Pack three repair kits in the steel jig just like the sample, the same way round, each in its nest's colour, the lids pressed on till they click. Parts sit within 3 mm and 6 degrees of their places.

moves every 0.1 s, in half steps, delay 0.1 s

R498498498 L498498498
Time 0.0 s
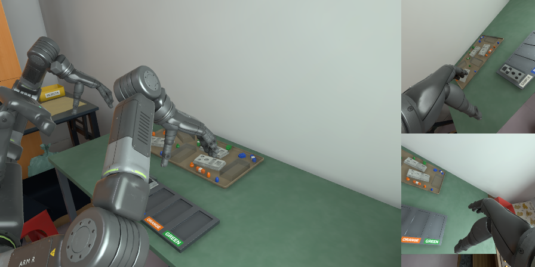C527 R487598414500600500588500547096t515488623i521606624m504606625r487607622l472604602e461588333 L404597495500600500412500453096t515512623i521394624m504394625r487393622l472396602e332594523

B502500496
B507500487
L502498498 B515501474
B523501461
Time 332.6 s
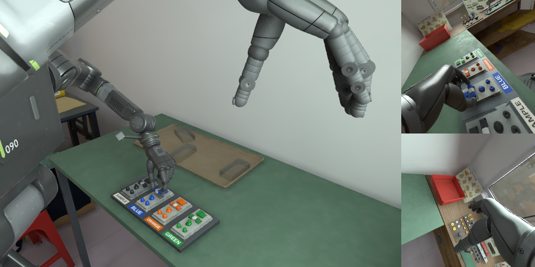C527 R524532333499600499599500487096t515488623i521606624m504606625r487607622l472604602e444522295 L459654458493597477428511568023t515481624i515429626m507455562r490457556l478458551e389578529

hold
L500502498498500500500
L500506498
L500506498
L498504498
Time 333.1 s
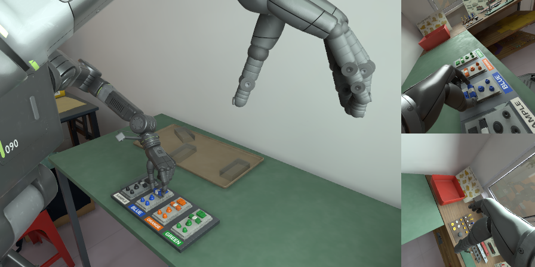C527 R524532333499600499599500487096t515488623i521606624m504606625r487607622l472604602e444522295 L459655458493597476428511568023t515481624i515429626m507455562r490457556l478458551e389579529

L498502502
L497502507502500500500e503490504
L496502501513500496500e498498500
L494504491527500489500e477530486
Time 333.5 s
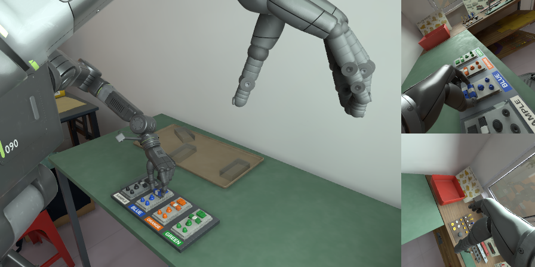C527 R524532333499600499599500487096t515488623i521606624m504606625r487607622l472604602e444522295 L459656459493597477428511568023t515480624i515429626m507455562r490457556l478458551e389579529

L494502489532500486500
L496500490528500487500
L499498494519500493500
L501500496506500499500
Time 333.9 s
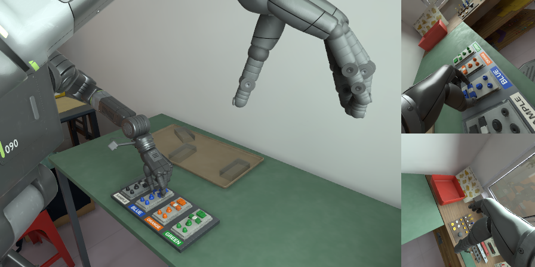C527 R524532333499600499599501487096t515488623i521606624m504606625r487607622l472604602e444522295 L458657458501600497429503570023t515480624i515429626m507455562r490457556l478458551e384586525

hold
L500498500498500500500
hold
L500498498
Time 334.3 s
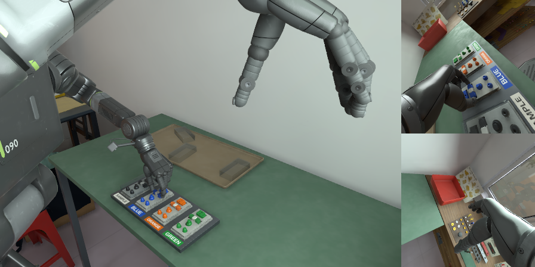C527 R524532333499600499599501487096t515488623i521606624m504606625r487607622l472604602e444522295 L458657458501600497428503570023t515480624i515429626m507455562r490457556l478458551e384588524

hold
hold
Lt502489498i501511498
Lt500495499i500505499
Lt499500500i500499500
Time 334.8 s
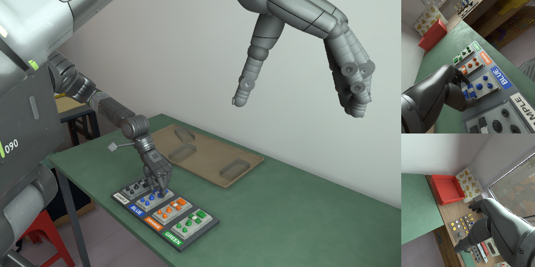C527 R524532333499600499599500487096t515488623i521606624m504606625r487607622l472604602e444522295 L458657458501600497428503570023t516480624i515429626m507455562r490457556l478458551e384588524

Lt499501500
Lt500502500i500499500
Lt500502500i500498500
Lt500504500i500496500
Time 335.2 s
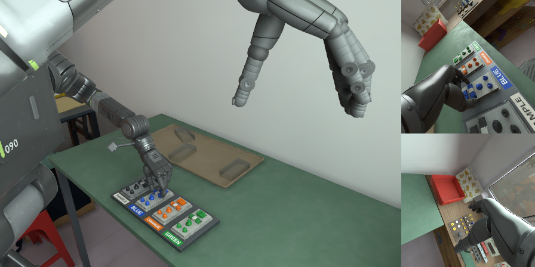C527 R524532333499600499599500487096t515488623i521606624m504606625r487607622l472604602e444522295 L458657458501600497428503570026t515482624i515427626m507455562r490457556l478458551e384588524

Lt500506500i500492500m500501505r500502504l501502503
Lt500503500m500501506r500501503l500501503
Lm499499507r500502506l501502505
Li500499500m499500506l500501503
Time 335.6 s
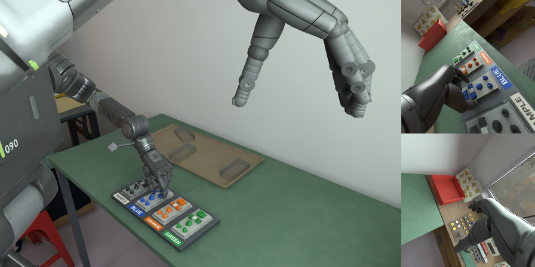C527 R524532333499600499599500487096t515488623i521606624m504606625r487607622l472604602e444522295 L458657458501600497428503570034t515487624i515420626m507456567r490458559l478459553e384588524

Lm500500505r500500504
Lr500500502l500500502
L500490498m500500502r500500502
L500482498r500500502
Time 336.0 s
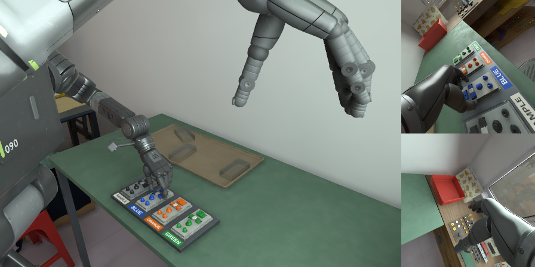C527 R524532333499600499599500487096t515488623i521606624m504606625r487607622l472604602e444522295 L458657458501600497428503570035t515487624i515419626m506456573r490459563l478461557e384588524

L500466498r500500502l501500502
L500450498
L498450498r500501501
L498460498
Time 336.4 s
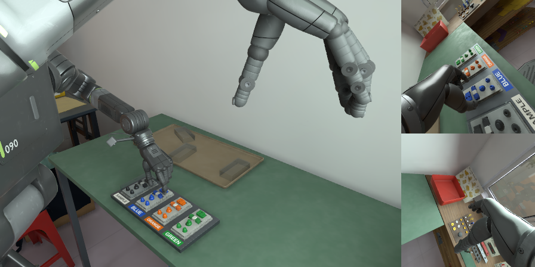C527 R524532333499600499599500487096t515488623i521606624m504606625r487607622l472604602e444522295 L458651458501600497428503570035t515487624i515419626m506456574r490459566l479461559e384585526

L500478500
hold
hold
L500498498
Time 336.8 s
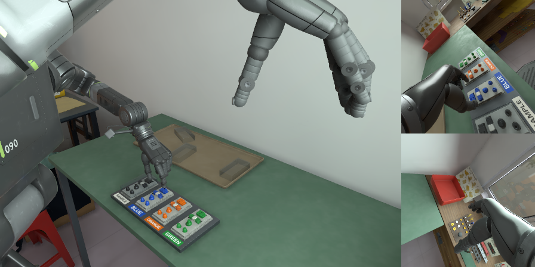C527 R524532333499600499599500487096t515488623i521606624m504606625r487607622l472604602e444522295 L458646458501600497428503570035t515487624i515419626m506456574r490460566l479461560e384582527

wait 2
Lt500504501i501495501m500500507
Lt500512501i504486501m499492528
Lt500520500i505483500m499465546
Lt500520498i506484498m500442540
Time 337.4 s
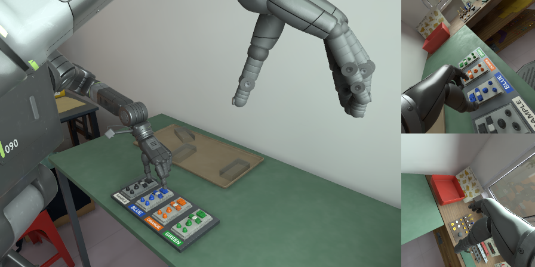C527 R524532333499600499599500487096t515488623i521606624m504606625r487607622l472604602e444522295 L458646458501600497428503570050t515496626i517408627m505453595r490460566l479461560e384582527

Li505489498m501455521
Lm501473502
Lm501488499
hold
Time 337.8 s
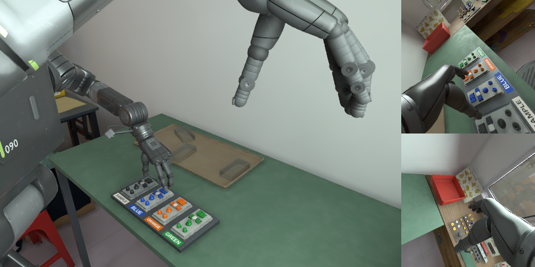C527 R524532333499600499599500487096t515488623i521606624m504606625r487607622l472604602e444522295 L458646458501600497428503570096t515512623i523396625m506399625r490460566l479461560e384582527

hold
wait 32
L511502504t500490501i500506500m500506500
L524504512t500485501i500511500m500512500
L549502526t500485501i500512500m500512500
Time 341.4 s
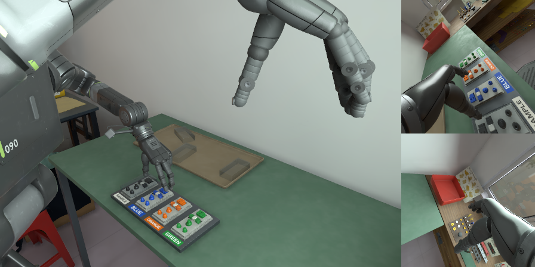C527 R524532333499600499599500487096t515488623i521606624m504606625r487607622l472604602e444522295 L459646458501600497428503570096t515509624i523397625m506395625r490460566l479461560e384582527

L572500540500498500500t500495500i501505500m500512500
L597500554t500496500i501506500m500505500
L608500560502498500500t500498500i500501500m500501500e581474510
L615498565502498500500t500493500i500503500m500501500r500500499e573500498
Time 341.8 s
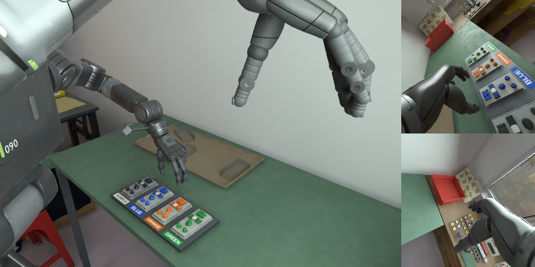C527 R524532333499600499599500487096t515488623i521606624m504606625r487607622l472604602e444522295 L472647465501600497428503569072t515496624i524409625m506410625r490460566l479461560e396577530

L613496564502496500500t500499500m500502500r501500500e556534484
L613496564t500497500i500504500r500500499
L615496563t500502500i500501500r500500501
L614496561502498498500m500501500
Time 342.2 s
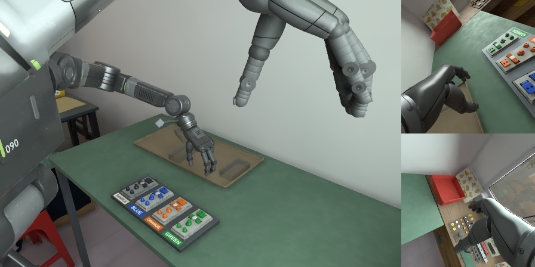C527 R524532333499600499599500487096t515488623i521606624m504606625r487607622l472604602e444522295 L495647479500600498427501568065t515492624i524412625m506411625r490460566l479461560e409582527

L610496560502496498500
L596500552
L579506545
L550518528
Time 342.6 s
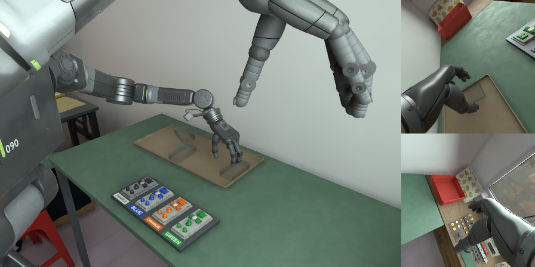C527 R524532333499600499599501487096t515488623i521606624m504606625r487607622l472604602e444522295 L517647491501600498426502567066t515494624i524413625m506412625r490460567l479461560e424592518

L525524516r500500499
L509522507
L503512504
hold
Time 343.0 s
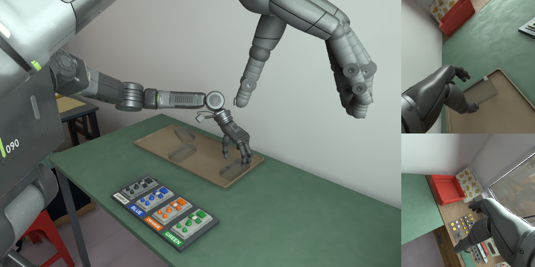C527 R524532333499600499599501487096t515488623i521606624m504606625r487607622l472604602e444522295 L524651495501600498426502567066t515494624i524413625m506412625r490460566l479461560e431595513

hold
hold
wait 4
L498496498
hold
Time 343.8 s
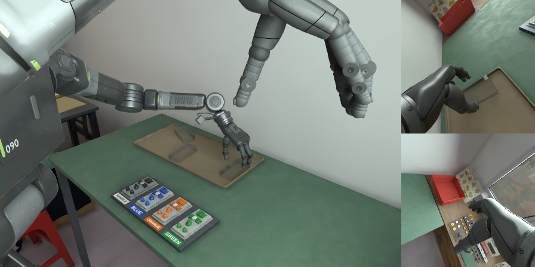C527 R524532333499600499599501487096t515488623i521606624m504606625r487607622l472604602e444522295 L524652496501600498426502567066t515494624i524413625m506412625r490460566l479461560e431596513

hold
L496510499
L496522499
L498528498
L500522498
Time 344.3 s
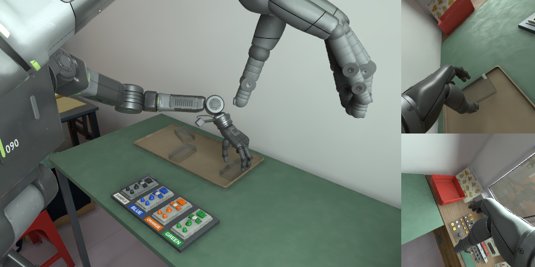C527 R524532333499600499599501487096t515488623i521606624m504606625r487607622l472604602e444522295 L524656496501600498426502567066t515494624i524413625m506412625r490460566l479461560e431597512

L498512498
hold
hold
hold
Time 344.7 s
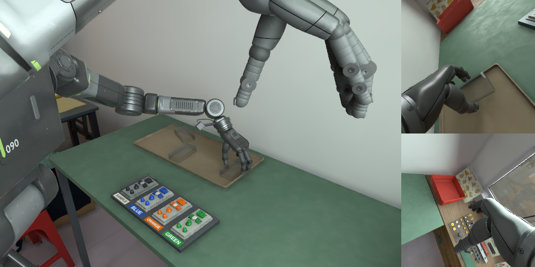C527 R524532333499600499599501487096t515488623i521606624m504606625r487607622l472604602e444522295 L524658496501600498426502567066t515494624i524413625m506412625r490460566l479461560e431598511

hold
L500498498t500495500i500506500m500506500
Lt500489500i500511500m500511500
Lt500496500i500502500m500501500
Lt500493500i500503500m500502500r500499498l500500498
Lt501488499i499505500m500504499r500500497
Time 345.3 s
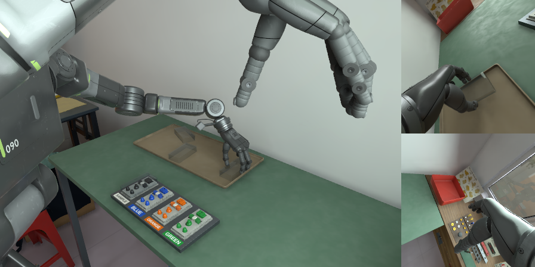C527 R524532333499600499599501487096t515488623i521606624m504606625r487607622l472604602e444522295 L524658496501600498426502567056t515489625i524418625m506417625r490460566l479461559e432598511

Lt501488499r500500497l501500497
Lt501487499i499508500m500507499r500500497
Li499509499m500507499r500500497l501500498
Lr500500497l500500498
Li500508499r500500497l500500498
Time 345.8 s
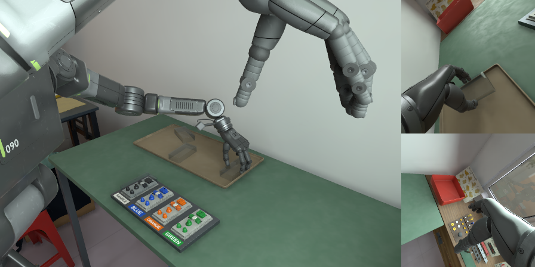C527 R524532333499600499599501487096t515488623i521606624m504606625r487607622l472604602e444522295 L524658496501600498426502567052t515487625i523419626m506419625r490460561l479460556e432598511

hold
L498494498t501486498i500507499r500499497l500499498
L498484498
L497468496
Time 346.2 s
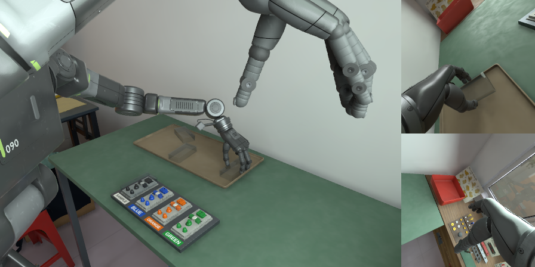C527 R524532333499600499599501487096t515488623i521606624m504606625r487607622l472604602e444522295 L524658496501600498426502567052t515487625i524420625m506420625r490460558l479460553e432598511

L492440487r499499499l500499498
L483424471
L465434439
L447460406500502500500r500498499
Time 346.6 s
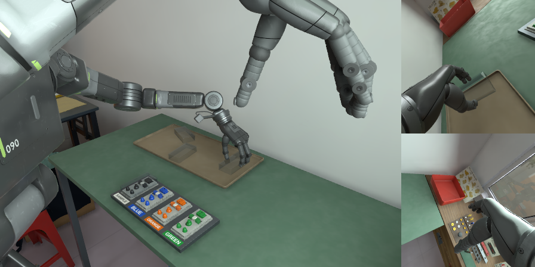C527 R524532333499600499599501487096t515488623i521606624m504606625r487607622l472604602e444522295 L523648493502600499425502567052t515487624i524420625m506419625r490459557l478459551e429594515

L437482385500504500500
L434494379
L435498381
L434498379498504500500
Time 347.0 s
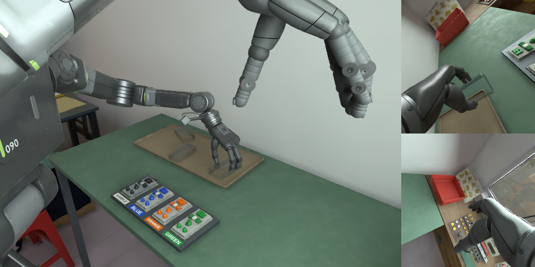C527 R524532333499600499599501487096t515488623i521606624m504606625r487607622l472604602e444522295 L512643473502600499427502568052t515487624i524420625m506419625r490457556l478459551e423593518

L434498379
L437498383500504500500
L435498383
L437498385498504502500
